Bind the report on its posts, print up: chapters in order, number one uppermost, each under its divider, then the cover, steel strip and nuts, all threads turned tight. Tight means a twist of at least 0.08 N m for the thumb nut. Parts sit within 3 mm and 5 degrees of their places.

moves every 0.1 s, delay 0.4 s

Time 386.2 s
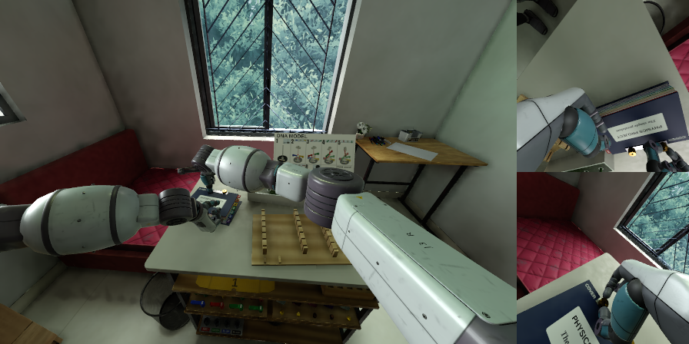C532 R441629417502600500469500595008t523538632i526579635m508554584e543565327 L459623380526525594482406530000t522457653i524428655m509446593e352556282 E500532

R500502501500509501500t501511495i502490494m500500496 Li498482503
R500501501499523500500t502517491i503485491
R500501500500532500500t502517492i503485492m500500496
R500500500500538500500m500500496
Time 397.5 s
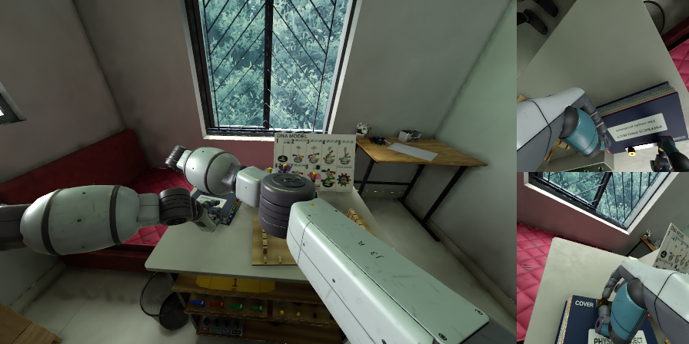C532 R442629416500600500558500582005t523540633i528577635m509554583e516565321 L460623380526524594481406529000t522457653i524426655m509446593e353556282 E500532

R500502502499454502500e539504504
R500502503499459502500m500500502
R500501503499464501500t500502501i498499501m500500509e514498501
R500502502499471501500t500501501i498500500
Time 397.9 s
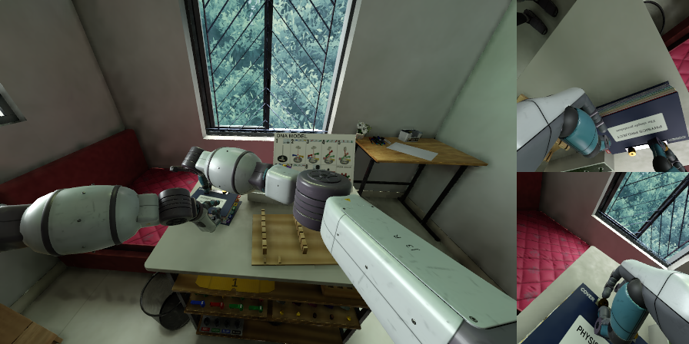C532 R441629416502600500496500600007t524538632i528578635m509554584e536566326 L459623380526524594482406529000t522457653i524427655m509446593e352556282 E500532

R499500503499481502500t501506499i500495498m500500504
R499502501499498502500t502514494i502487494m500500497
R500501501500515501500t503521490i504481490
R500501500500528500500m500500496
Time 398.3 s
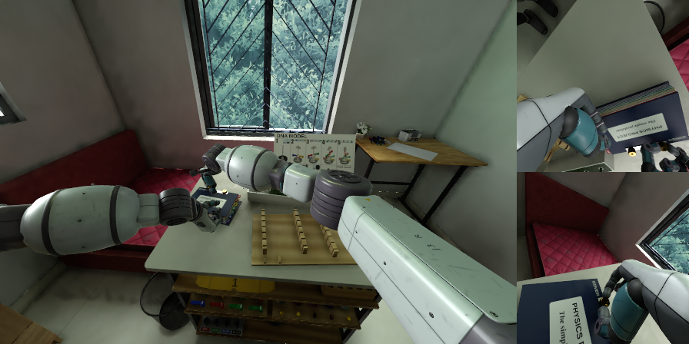C532 R441629417501600501441500581007t524539633i527578635m509554590e548567327 L459623380526524594482406530000t522457653i524427655m509446593e352556282 E500532

R500501500500536500500m500500496
R499501500500541500500t503518491i501483491m500500496
R499501500500544499500t503515493i500485493m500500496
R499501500500549499500t503514493i500487493m500500496
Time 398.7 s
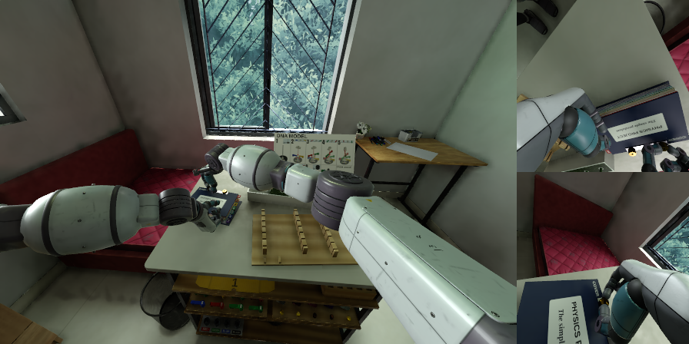C532 R441629417500600500446500584002t524542632i528575634m509554589e548567327 L459623380526524594482406530000t522457653i524427655m509446593e352556282 E500532

R499501500500552499500t503512495i501489495e439495490
R500501500500546498500t501505498i501495498m500500501
R500501500500535498500t500501500i501500500m500500503
R500501500500512498500t500499500i501501500
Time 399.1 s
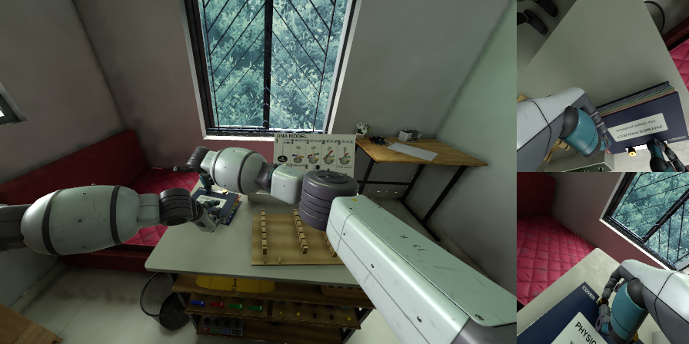C532 R441629416499600500505500600002t523542633i527575635m509554583e540566326 L459623380526524594482406529000t522457653i524427655m509446593e352556282 E500532

R501501501500487498500m500500501
R502502503500466499500t500499499i500501499e548501513
R502502504499453500500t500498499i500501499
R501502503499449501500i500502499e559502511
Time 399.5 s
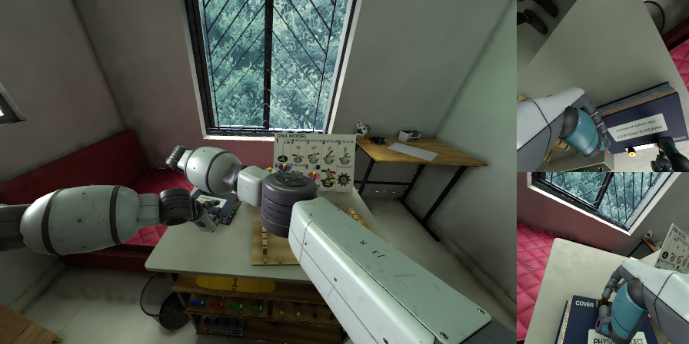C532 R441629416499600500560501580004t523541633i527576635m509554584e517565321 L460623380526524594481406529000t522457653i524427655m509446593e352556282 E500532

R500502503499450501500i500501500
R500501503499455501500
R499501502499460502500t500499501i499500501m500500503e523500502
R499502502499466502500t501503501i499498501m500500509
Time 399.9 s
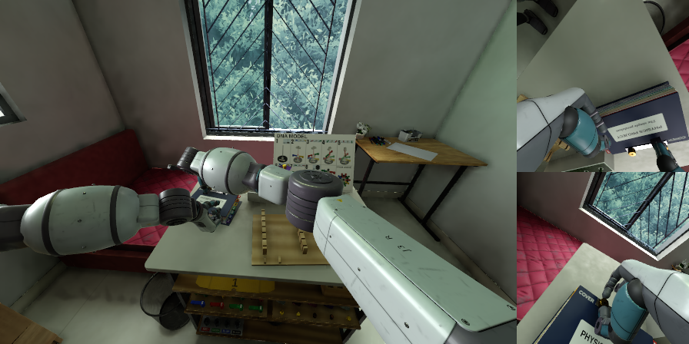C532 R441629416501600500510500599007t523539632i528578634m509554584e532566325 L459623380526524594482406530000t522457653i524427655m509446593e352556282 E500532

R500500503499472502500t501504501i499496501
R500502502499484502500t501502500i500499500m500500504e502502500
R500501502500502501500t501508496i501492496m500500498
R500502501500519500500t502516492i503485492m500499496e500500500 Li498483503
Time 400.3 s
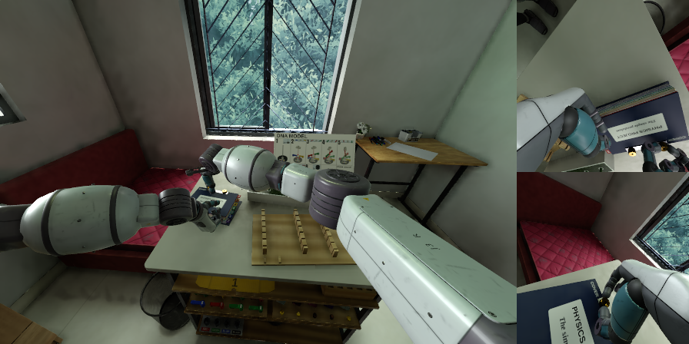C532 R441629417501600501448500586008t523538633i527579635m509554586e547566327 L459623380526524594482406530000t522457653i524427655m509446593e352556282 E500532

R500502500500530500500t502519490i503483490m500500496
R500501500500537500500t502515492i503486492m500500496
R499501500500542500500t502517492i503484492m500500496
R499500500500545500500t502516493i503485493m500500496e464496497 Li498484502
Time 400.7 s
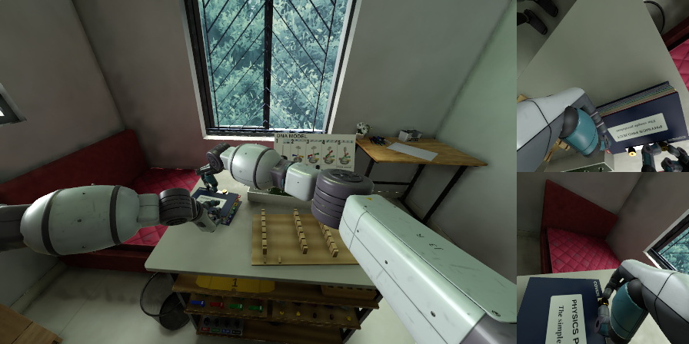C532 R441629417500600500439500579003t524541633i527576635m509554591e548566327 L459623380526524594482406530000t522457653i524427655m509446593e352556282 E500532

R499500500500549499500m500500496
R499500500501551498500t503514493i503486493m500500496
R499500499501545498500t503513494i502488494m500500496e437495486
R499500500500534498500t502511495i501490495m500501497 Li498484502
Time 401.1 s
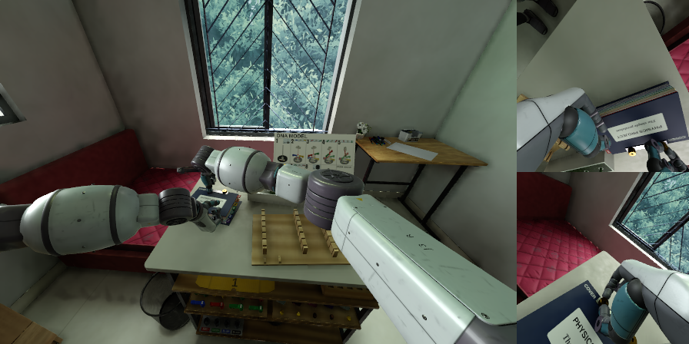C532 R441629416499600499491500600002t523542632i527576635m509554586e543566327 L459623380526524594482406529001t522457653i524426656m509446593e352556282 E500532

R500500500500519498500t502510496i501491496
Rt502509496i501492496m500502499
R501501501t502507497i501493497m500501499
Rt501504498i500497498m500501499 Li498484501
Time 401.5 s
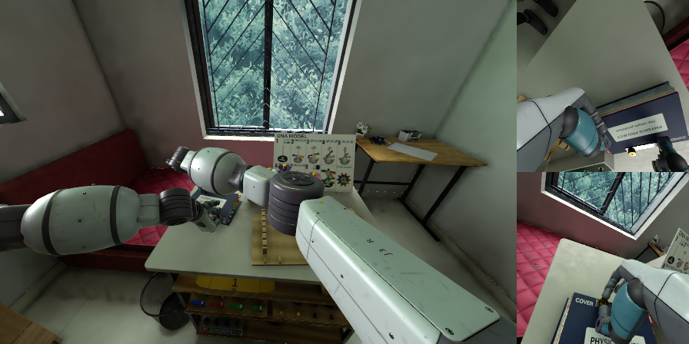C532 R441629416499600500556501583003t523542633i527575635m509554580e521565323 L460623380526524594482406529000t522457653i524427656m509446593e352556282 E500532

Rt501502499i501498499
Rt500501500i500499500 Li498484502
R500501501500499500500t500501500i500499500m500500501 Li498483503
R500501502500489500500t499500500i500500499
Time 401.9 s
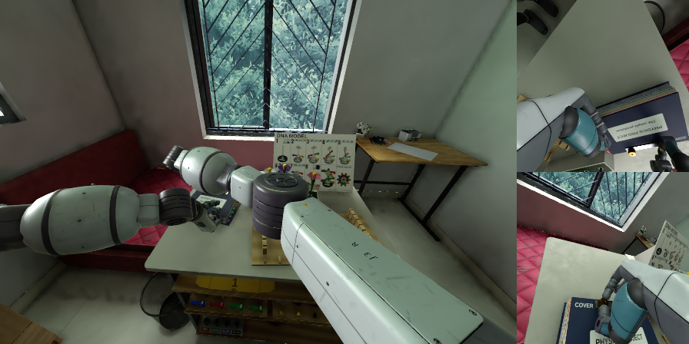C532 R441629416500600500565500576004t524541633i526575635m509556579e512564320 L459623380526524594482406530000t522457653i524427655m509446593e352556282 E500532

R500502503499476500500t500500499i500501499 Li498483503
R501502503499462501500t500499499e557502516 Li498483503
R501502503499452501500t500498500i500502500
R501501503499449501500t500498500e559502510
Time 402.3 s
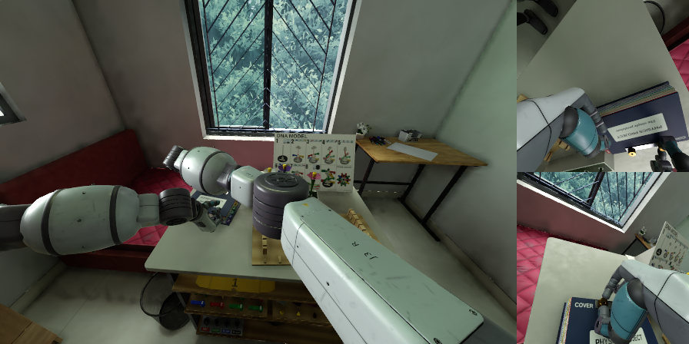C532 R441629416500600501562499578006t524540633i526577636m509556579e512564320 L460623380526524594482406530000t522457653i524428654m509446593e352556282 E500532

R500502503499451502500t500498500
R499501503499456502500t500499500
R499502502499460502500t501501500m500498508e522499502
R499501502499466502500t501505500i500496500m500498514
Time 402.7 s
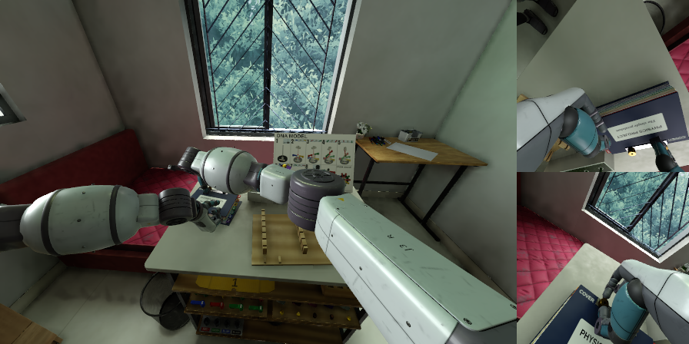C532 R441629416502600500508500600009t524538633i526578635m509556579e533565325 L459623380526524594482406529000t522457653i524427655m509446593e352556282 E500532

R500500503499473502500t501503499i500498499m500499511
R499501502499488501500t501509497i501491496m500500502
R500501501500506501500t502516493i503485492m500500496
R500501501500521501500t502520490i504481490 Li498483503
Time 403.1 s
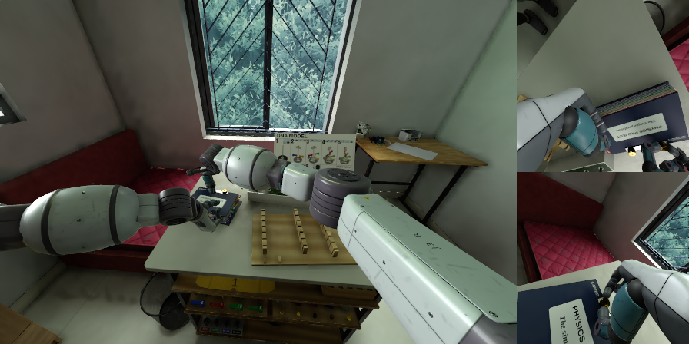C532 R441629417501600500446500584008t524538633i526579635m509554584e547566327 L459623380526524594482406530000t522457653i524427655m509446593e352556282 E500532

R500501500500532500500i503483491m500500496
R500501500500538500500t503519491m500500496
R499501500500542500500t502517492i501484492m500500496
R500501500500546499500t503515493i503486493m500500496
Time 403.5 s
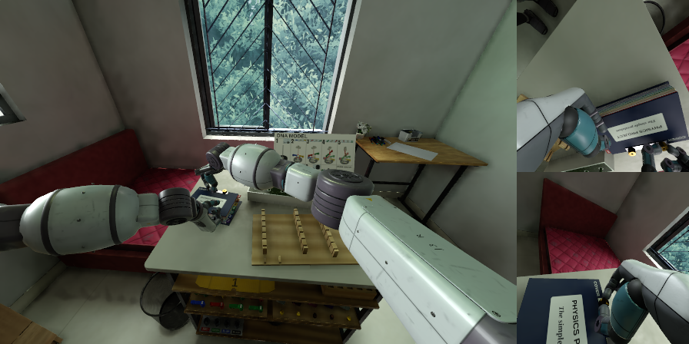C532 R441629417500600500445500583002t524542632i528575634m509554588e548566327 L459623380526524594482406530000t522457653i524427655m509446593e352556282 E500532

R500501500500551499500t502513494i502488494m500500496e446495493 Li498485502
R500501500501551498500t501508496i501492496m500500498
R500501500501542498500t500502499i500498499m500500502
R500501499500527498500t500499500i500501500
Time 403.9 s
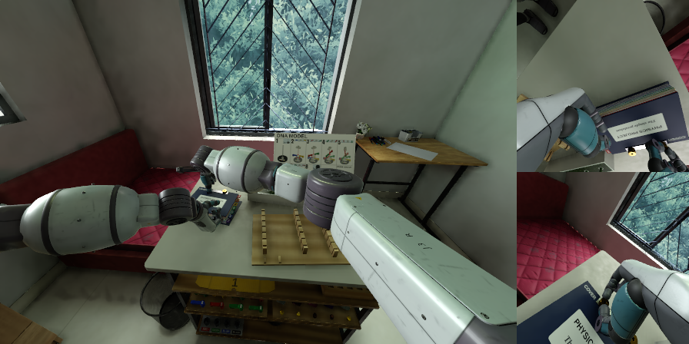C532 R441629416499600499495501600002t524542633i527575635m509554584e543565327 L459623380526524594482406529001t522457653i524426656m509446593e352556282 E500532

R501501501500502498500
R501501502500478499500t500499500i500501500e532499510
R502502503500459500500t500499500
R501502503499450500500t500498500i500502500 Li499485502
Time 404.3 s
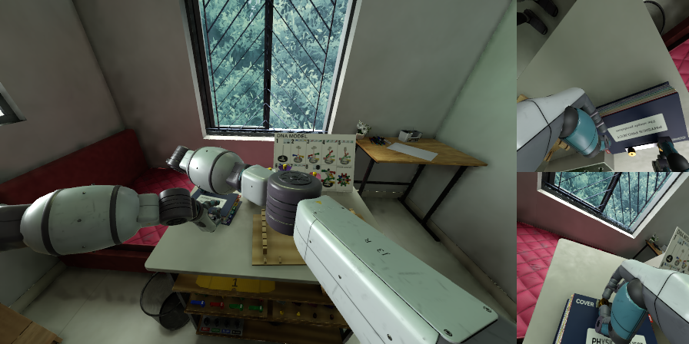C532 R441629416499600500557501582003t523541633i526576635m509554583e520565322 L460623380526524594481406530000t522457653i524427656m509446593e352556282 E500532

R501502503499449500500e555502508
R500502503499452501500
R499502502499457502500m500500501e531503502 Li498485502
R499502502499462502500t501502500i500499500m499500509e519500502
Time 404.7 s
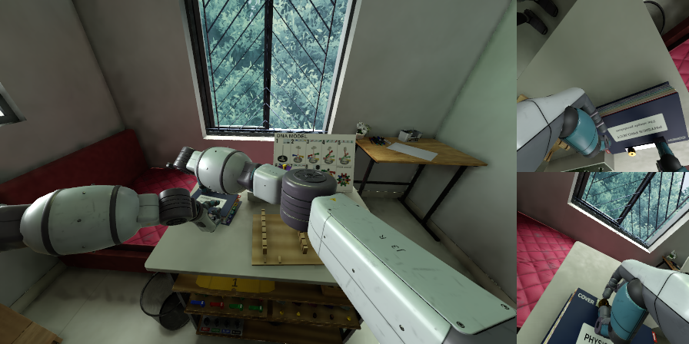C532 R441629416501600500522500598006t523539633i526577635m509554584e528564325 L459623380526524594482406530000t522457653i524427655m509446593e352556282 E500532

R499500502499468502500t501504500i500495500
R500501502499475502500t501504499i500496499 Li498484502
R500501502500491501500t501511495i502491495m500501498
R500501501500509501500t502518491i503484491m501500496 Li498483502
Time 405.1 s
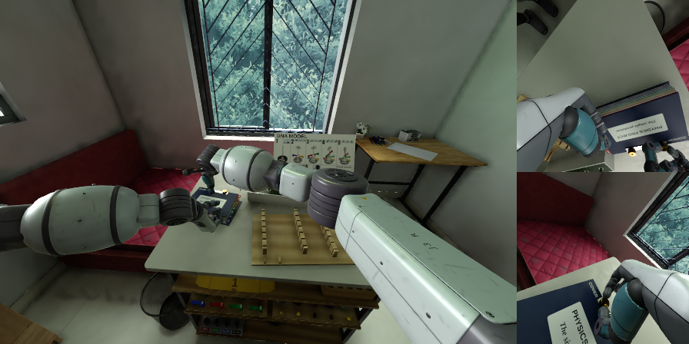C532 R441630417501600500456501590008t523538633i526579635m509554585e545566327 L459623380526525593482406530000t522457653i524428655m509446593e352556282 E500532

R500501501500523501500t502519491i503484491m501500496
R500501500500531500500i503483491m500500496 Li498482503
R500501500500537500500m500500496
R499501500500542500500t502516493i503484492m500500496 Li498482503
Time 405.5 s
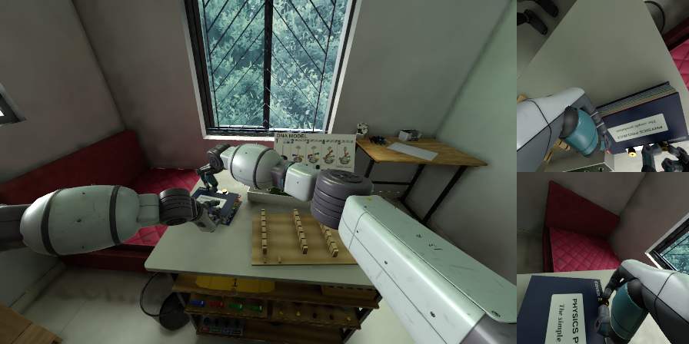C532 R441629417500600500438500579003t524542632i527576634m508554589e548566327 L459623380526525593482406530000t522457653i524429654m509446593e352556282 E500532

R499501500500546499500t502514494i503487493m500500496e459495496
R499501500500551499500t501512494i502488494m500500496
R499500500500550498500t501511495i502489495m500500496
R499500500500541498500t501510495i502491495m500501497
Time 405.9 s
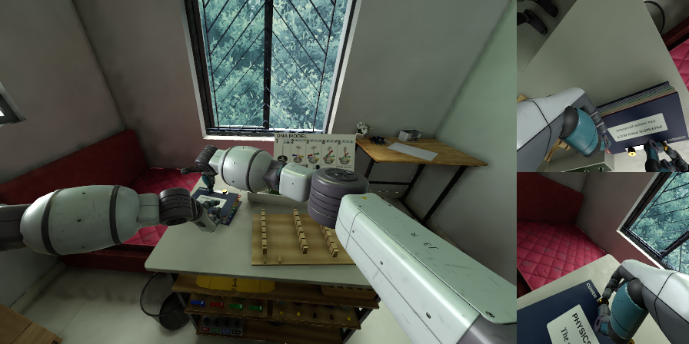C532 R442629417499600500480500598002t525542633i526576635m509554585e546565327 L459623380526524594482406529000t522457653i524428654m509446593e352556282 E500532

R500501500500529498500t501509496 Li498482503
R500501500500514498500t501508497i501492496m500501499
Ri501493496
Rt501507497
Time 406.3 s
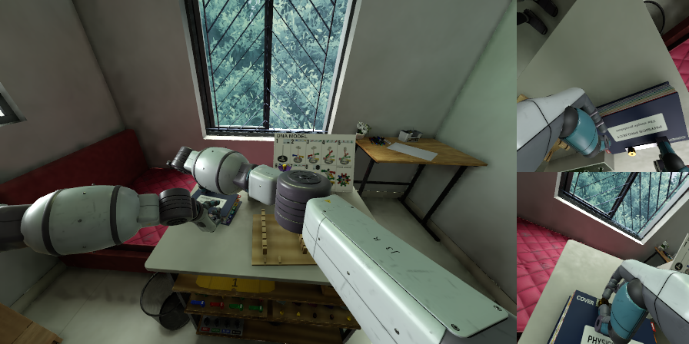C532 R441629416498600500549501587003t524542633i526576635m509554580e525565324 L460623380526524594482406529000t522457653i524427654m509446593e352556282 E500532

Li498483503
Rt501504498i501496498
R501501501500501500500t500501500i500499500
R501501502500497500500t499500500i499500500e508497503 Li498484502
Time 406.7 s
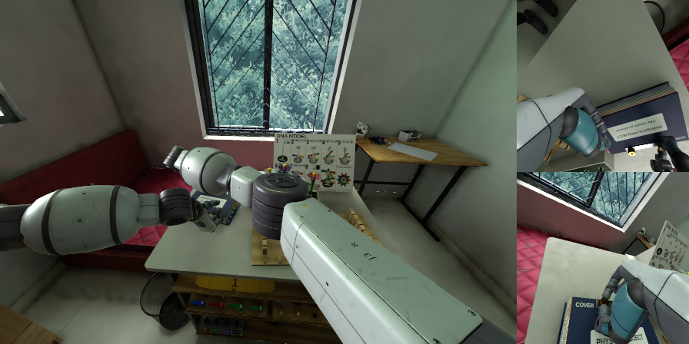C532 R441629416500600500564500576003t524542633i527576635m509556578e512564320 L459623380526524594482406530000t522457653i524427655m509446593e352556282 E500532

R501501502500485500500t499500500i500501500e528498510 Li498485502
R501501503499471500500t500499500
R502502504499457501500i500501499
R501502504499449501500t500498499i499502499e565502513
R501502503499448501500t500498499e556501509
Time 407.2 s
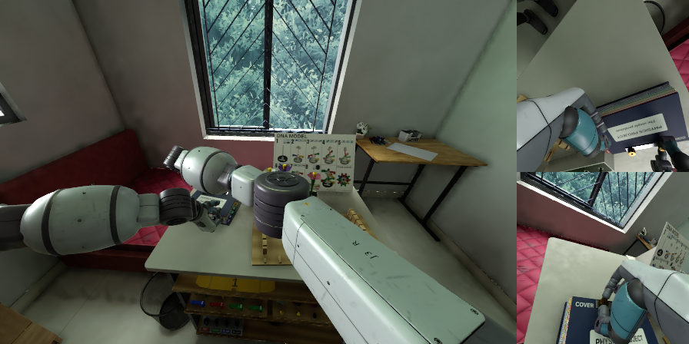C532 R441629416500600501561499579005t524541633i526577636m509556578e513564320 L460623380526524594481406530001t522457653i524426656m509446593e352556282 E500532

R500501503499452502500t499500500i500497500m500499515e543498506 Li499485501
R500501503499461502500t500501500
R500500503500473502500i500496501 Li498484502
R499501501499486502500t500502500i500499500
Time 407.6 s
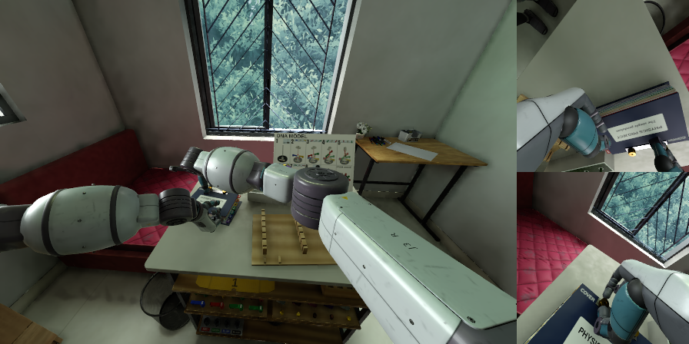C532 R441629417502600500500500600008t524538633i526579635m509556578e535564326 L459623380526524594482406530000t522457653i524427656m509446593e352556282 E500532

R500501501499496501500t501510496i502492495m500500498
Rt502518492i503484491m500499496
R499501501500503501500t503521490i504481489e500496501
R499501501500509501500m500500496 Li498483503
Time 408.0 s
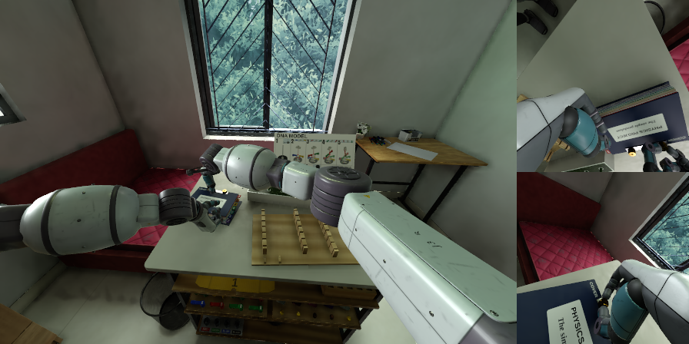C532 R441629417501600501452500588006t524539633i526576636m509555593e547564327 L459623380526524594482406530000t522457653i524428654m509446593e352556282 E500532

R500501501500516500500t503521490i504480489m500500496
R500501500500526500500m500500496
R500501500500531500500t503520490i504481489m500500496 Li498484502
R499501500500528499500t503519491i503482490m500500496e477496498
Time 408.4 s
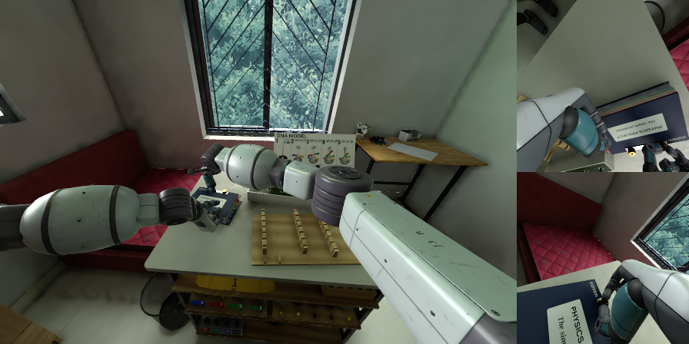C532 R441629417500600500454500589002t524541632i527574635m509554589e548564327 L459623380526524594482406530000t522457653i524427655m509446593e352556282 E500532

R499501501500520499500t503517491i503483490m500500496
R499501501500510499500t503516492i502484491m500500496
Rt504515493i502485492m500501497
Rt503514493i503486492
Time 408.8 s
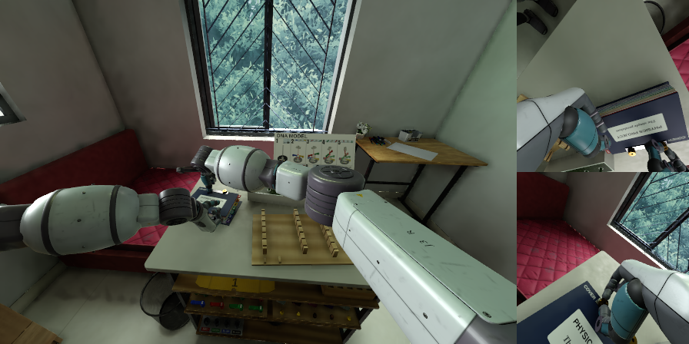C532 R442629417499600500490500600002t523542633i527575635m509554584e543564327 L459623380526524594482406530000t522457653i524427655m509446593e352556282 E500532

Ri502487492m500501499
R500501501500503500500t503513494i502487493
R500501501500512500500
R500501501500523500500
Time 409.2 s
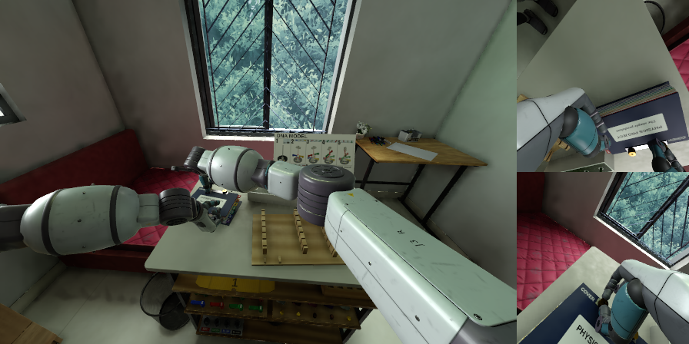C532 R442629416500600500504500600003t523542633i527574636m509555579e538563327 L459623380526524594482406529000t522457653i524428655m509446593e352556282 E500532

R499501500500534500500i501488493e456497493
R499501500500540499500t502508496i501492495
R499501500500535499500t500502499i500498499
R499501500500524499500t500499500i501500500 Li498483502
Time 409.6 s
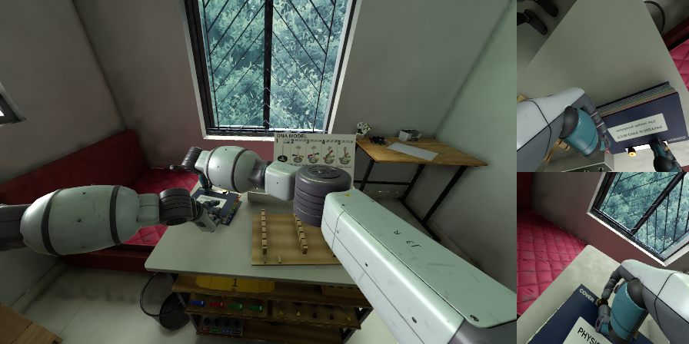C532 R442629416499600500516500599003t524542633i528574636m509555579e536563326 L459623380526524594482406530000t522457653i524427655m509446593e352556282 E500532

R500501500500512499500i500501500
R500501501500502499500i500501500
R500501502500490499500t500499500i500501500
R500501502500478499500t500497500i500503500e536499513 Li498482503
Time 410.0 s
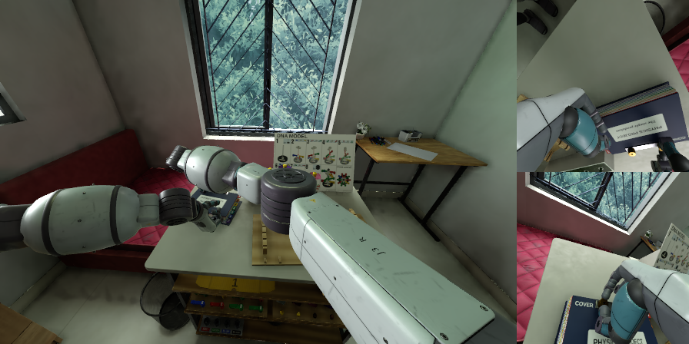C532 R442629416499600500562501578004t523541633i528575636m509555579e517563322 L460623380526524594481406529000t522457653i524428655m509446593e352556282 E500532

R501502503500466500500t500496500
R501502503499458500500t500498500
R501502503499455501500t501500500i499501499m500499506e556500511
R500502502499456502500m500500507
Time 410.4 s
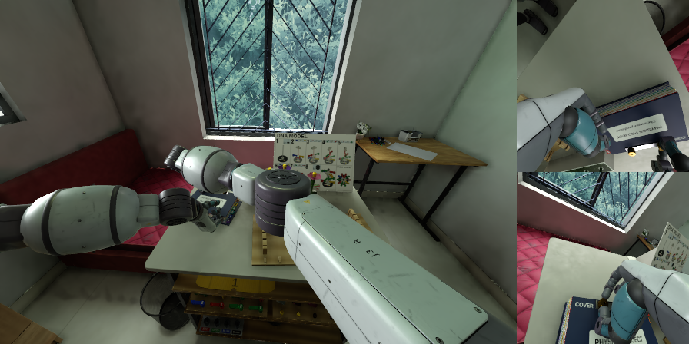C532 R441629416500600500559500581006t523539633i528577636m509555579e514563321 L460623380526524594482406529000t522457653i524428654m509446593e352556282 E500532

R500502502499459501500m500500507
R500502502499463501500t500503500i499497500m500500509e527504502
R500501503499472502500t500505500i500496500
R500501503499482502500i500495500
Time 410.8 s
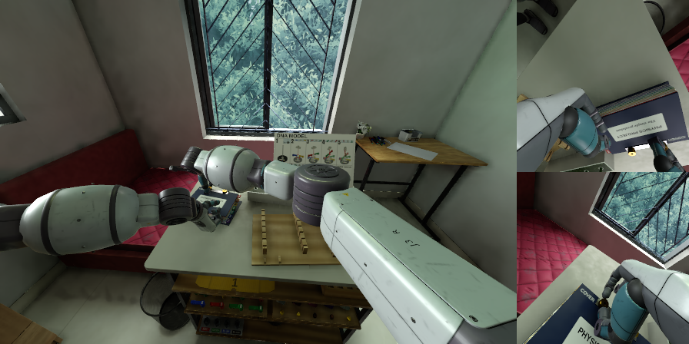C532 R441629417501600501501499600010t524537633i527579635m509555582e535562326 L459623380526524594482406529000t522457653i524427655m509446593e352556282 E500532

Rt500499500i500499500
Rt501508496i502492496m500500498
Rt502516491i503484491m500499496
R500502501500503500500t503521489i504481489
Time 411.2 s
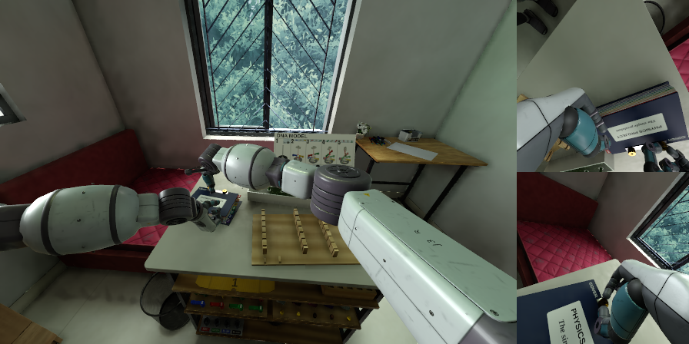C532 R441629417501600500454500589006t524540633i526577635m509554592e547563327 L459623380526524594482406529000t522457653i524427655m509446593e352556282 E500532

R500501500500509500500t503519491m500500496
R500501500500516500500t502517493i503484492m500500496
R500501500500525500500t502513495i502487494m500500496e487495500
R500501500500531500500t503515494i503485493m500500496
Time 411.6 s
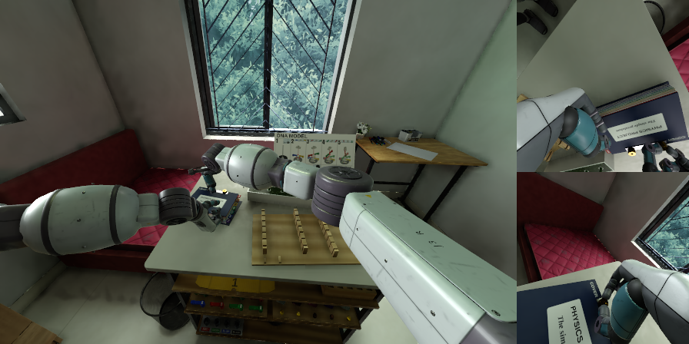C532 R442629417500600500452500588003t524541632i527575634m509554589e548564327 L459623380526524594482406529000t522457653i524427655m509446593e352556282 E500532

R500501500500528499500t504517492i503484491m500500496
R499502500500520499500t504518491i503483491m500500496
R499502501501511499500t505519490i504482490m500501497 Li498484503
Rt504518492i503483492m500501498
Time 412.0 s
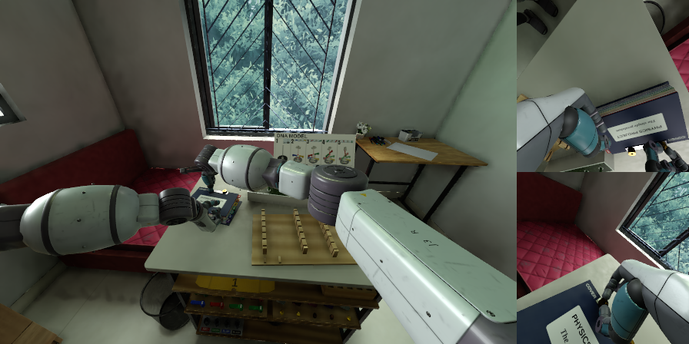C532 R442629417499600500479500598002t523541633i527574635m509554584e545563327 L459623380526524594482406529000t522457653i524427655m509446593e352556282 E500532

Ri503483491m500502498
Rt504517492m500501499
R500502501499503500500t504516492i503485492
R500502501499511500500t504515493i503486493e488496499
